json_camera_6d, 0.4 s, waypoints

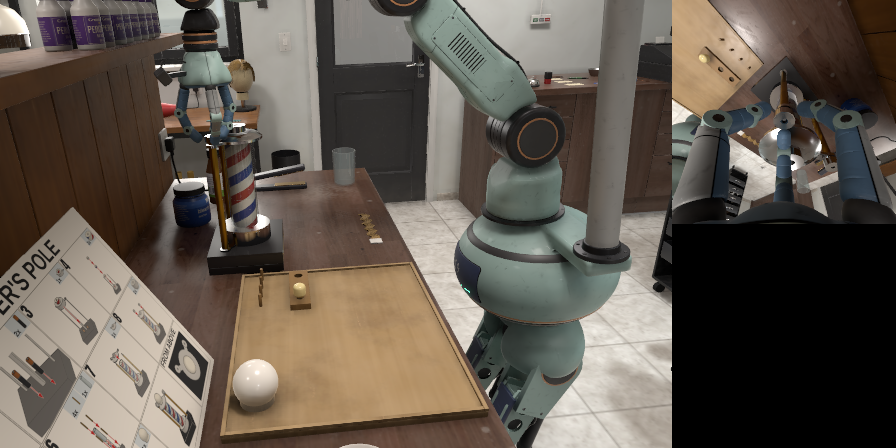R -232 -166 966, 2 92 39, -43 -34 84, 35, tips 0 -25 147, 22 13 147, -22 13 147. Base. Camera 494, -3 -92 -39
{"arm": {"position": [-0.232, -0.166, 0.966], "rotation": [-0.902, 0.187, -0.389, -0.431, -0.341, 0.835], "gripper": 0.035, "thumb": [0.000, -0.025, 0.147], "index": [0.022, 0.013, 0.147], "middle": [-0.022, 0.013, 0.147]}, "base": [0.000, 0.000, 0.000]}

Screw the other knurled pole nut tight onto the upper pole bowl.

{"arm": {"position": [-0.232, -0.166, 0.966], "rotation": [-0.218, 0.380, -0.899, -0.976, -0.063, 0.210], "gripper": 0.036, "thumb": [0.000, -0.025, 0.147], "index": [0.023, 0.013, 0.147], "middle": [-0.022, 0.012, 0.147]}, "base": [0.000, 0.000, 0.000]}
